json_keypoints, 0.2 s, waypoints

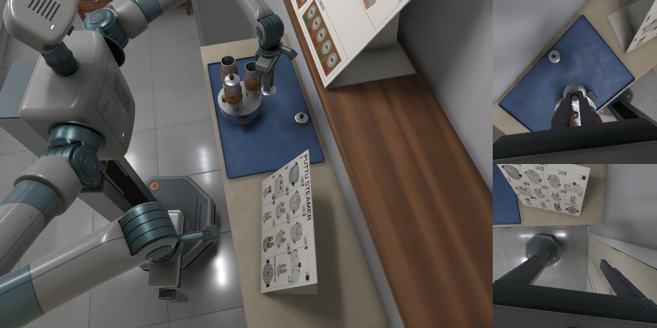R 370 -476 474, 0 0 -100, 0 -100 0, 128. L 590 215 250, 1 -1 -100, -43 -90 0, 16. Base. Camera 531 -618 1209, -3 47 -88, 100 -1 -4
{"right": {"points": [370.5, -476.1, 593.7, 370.2, -401.8, 473.9, 370.3, -549.8, 473.4]}, "left": {"points": [588.8, 216.1, 370.3, 581.7, 198.9, 250.4, 597.3, 231.8, 250.3]}, "base": [0.0, 0.0, 0.000]}

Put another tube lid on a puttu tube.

{"right": {"points": [370.4, -476.1, 593.7, 370.1, -401.8, 473.9, 370.1, -549.8, 473.5]}, "left": {"points": [566.2, 248.2, 425.0, 560.1, 235.4, 305.1, 571.8, 260.2, 304.9]}}
